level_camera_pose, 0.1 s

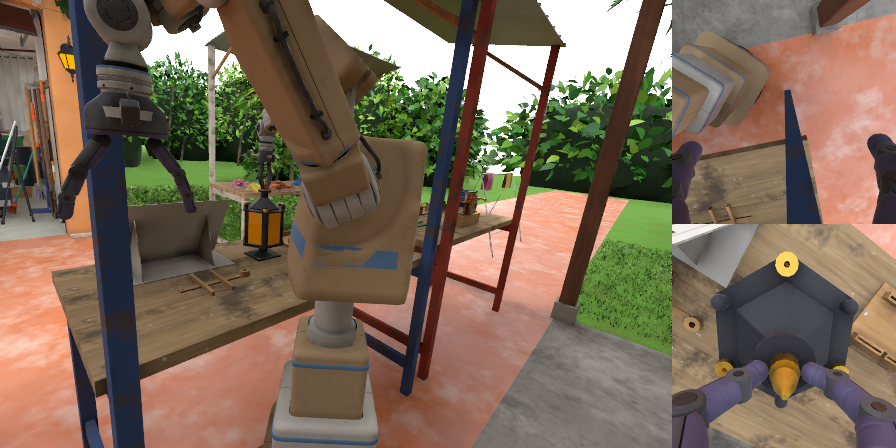R -291 195 1374, 0 100 0, 24 0 97, 25, tips 0 -21 145, 0 21 146. L -277 109 443, 0 100 0, -81 0 -59, 126, tips 0 75 146, 0 -74 147. Base. Camera 515, 2 24 97, 100 -9 0
R427549593500600500524500597025t500500500i500500500 L431527361500600500419500441126t500500500i500500500 B500500500

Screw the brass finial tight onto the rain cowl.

R427549593500600500495500600019t500503500i500496500
